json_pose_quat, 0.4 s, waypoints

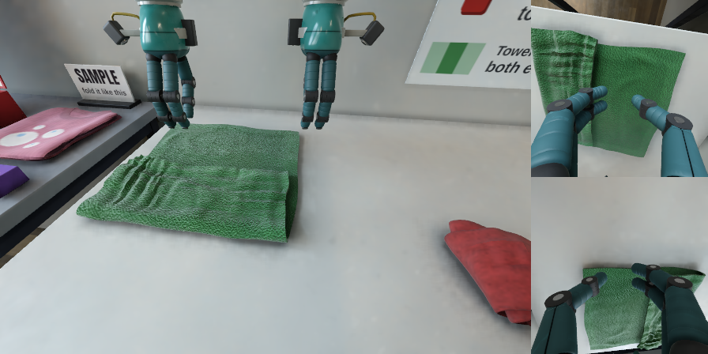R 542 -78 895, -12 0 -99, -99 4 12, 34, tips 0 -26 145, 12 25 146, -12 25 146. L 546 143 894, -11 1 -99, 99 -5 -11, 34, tips 0 26 146, 12 -25 147, -12 -25 147. Base. Head 0 40. Camera 193 0 1049, 76 0 -64, 0 -100 0
{"right": {"position": [0.542, -0.078, 0.895], "rotation": [0.042, 0.692, -0.719, -0.044], "gripper": 0.034, "thumb": [0.000, -0.026, 0.145], "index": [0.012, 0.025, 0.146], "middle": [-0.012, 0.025, 0.146]}, "left": {"position": [0.546, 0.143, 0.894], "rotation": [0.041, -0.725, -0.687, 0.035], "gripper": 0.034, "thumb": [0.000, 0.026, 0.146], "index": [0.012, -0.025, 0.147], "middle": [-0.012, -0.025, 0.147]}, "base": [0.000, 0.000, 0.000], "head": [-0.001, 0.700]}

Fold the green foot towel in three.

{"right": {"position": [0.575, -0.040, 0.896], "rotation": [0.003, 0.646, -0.763, -0.005]}, "left": {"position": [0.604, 0.181, 0.896], "rotation": [0.002, -0.766, -0.642, -0.002]}}
